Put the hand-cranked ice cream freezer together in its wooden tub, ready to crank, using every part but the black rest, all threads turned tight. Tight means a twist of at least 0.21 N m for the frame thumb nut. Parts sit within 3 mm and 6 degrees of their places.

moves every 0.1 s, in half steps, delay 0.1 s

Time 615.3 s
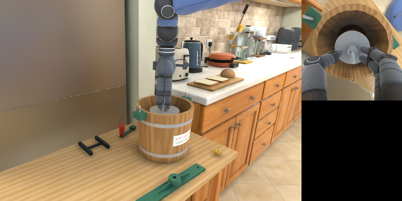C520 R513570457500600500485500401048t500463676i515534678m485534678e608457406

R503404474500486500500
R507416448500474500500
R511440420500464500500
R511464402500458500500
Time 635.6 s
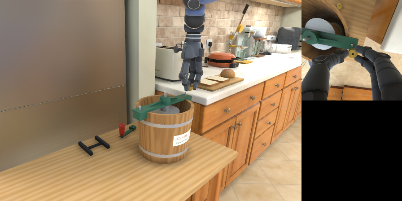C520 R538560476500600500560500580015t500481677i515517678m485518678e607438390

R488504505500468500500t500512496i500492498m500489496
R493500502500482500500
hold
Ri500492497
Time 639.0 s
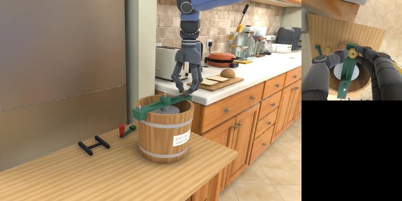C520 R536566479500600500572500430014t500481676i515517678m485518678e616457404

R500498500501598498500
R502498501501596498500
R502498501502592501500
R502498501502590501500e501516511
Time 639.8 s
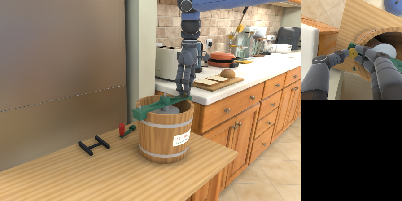C520 R537566479500600500442500419014t500481676i515518678m485518678e620467409

R502498499502588501500
R502498499500586500500e497502503
R502498499500586500500e492496500
R501498498502586499500
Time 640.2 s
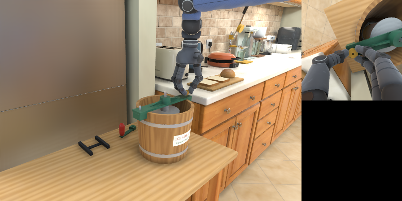C520 R537566478500600499402500480014t500481676i515518678m485518678e621466408

R501498498502586499500e500512508
R502500499500588500500e493496502
R502500499500588500500
R501500498502586501500e497506503
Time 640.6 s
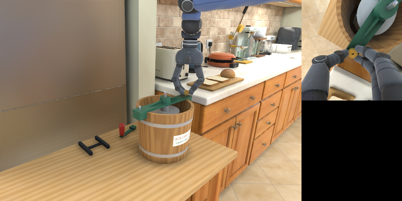C520 R537566478500600500407500537014t500481676i515518678m485518678e621467408

R501500498501590498500e492494498
R501498498501594498500
R501500498500596500500e498510508
R502500499502592501500e496498501
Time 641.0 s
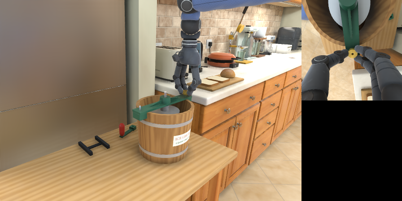C520 R537566478500600500452500587014t500480676i515516677m485517678e621467409

R501500496501586498500
R501500496500558500500
R502500499
R505500497500504500500
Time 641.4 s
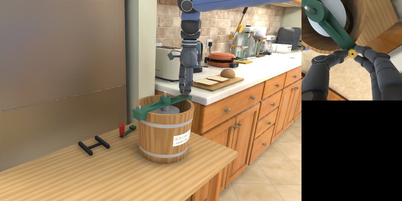C520 R536566478500600500501500600014t500480676i515517678m485517678e622468409

hold
R502500499t500508497m500494498
Rt500504499i500498499m500497499e488490499
R502498499500496500500t500499500i500501500m500501500e483480493
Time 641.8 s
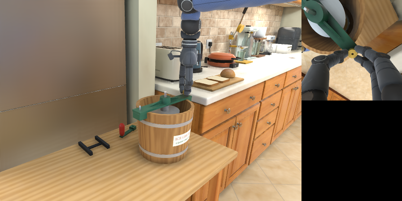C520 R536566478500600500502500600015t500480676i515517677m485517678e622468409

R502498499500488500500t500498500i500502500m500502500e480474491
R502498499500478500500t500497500i500503500m500503500e488490497
R502496499502452501500t500497500i500504500m500504500
R502496499502422501500t500496500i500506500m500505500
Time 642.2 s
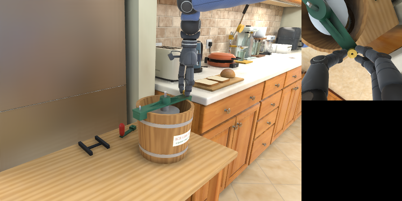C520 R536566478500600500489500599020t500477677i515519678m485520678e620463407

R503494497500406500500
R503496497500400500500
R502498499499400502500t500500499
R502496501499400502500m500501500e474468487
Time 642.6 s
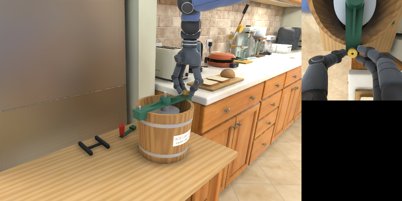C520 R537566478500600500427500568028t500473677i515524678m485524678e617458404

R502496501500398500500t500501500
R501496498500398500500
R502498499499400502500e469472484
R502496499499400502500
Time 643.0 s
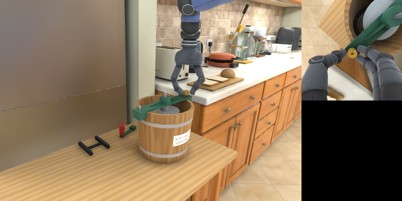C520 R537566479500600500401500489028t500474677i515525678m485525678e610448398

R501494498499398502500
R500494500499396502500
R500496500499396502500
R501498498502394501500e455468482
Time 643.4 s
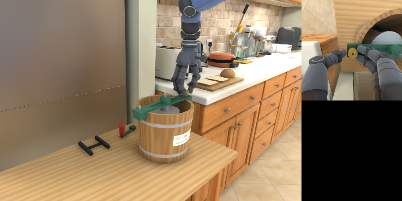C520 R537566479500600499430500429028t500474677i515525678m485525678e604442394

R499496498501394502500
R499496496499394502500
R501496496499394502500e449476482
R501496498499394502500
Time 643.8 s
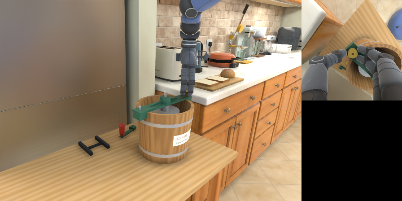C520 R536566479500600499502499400028t500474677i515525678m485525678e595434389

R499496498501396502500
R501496496501396502500
R502496494499396502500
R502496494499398502500e471496499
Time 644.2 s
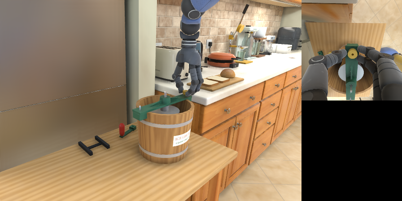C520 R536566479500600500573500432028t500474677i515525678m485525678e584428383

R501496496499402502500e494506507
R501496496499404502500e503510511
R502498494499404502500e501508511
R502496494500404500500e501506511
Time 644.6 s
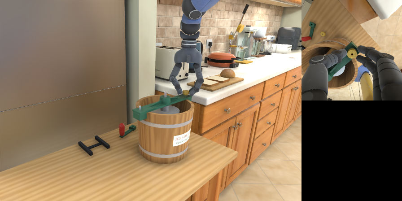C520 R536566478500600499600500499028t500474677i515525678m485525678e581427382

R501496496502404501500e499508510
R501496496499404502500e499508510
R503496497499404502500e499508510
R503496497500422500500e499508510
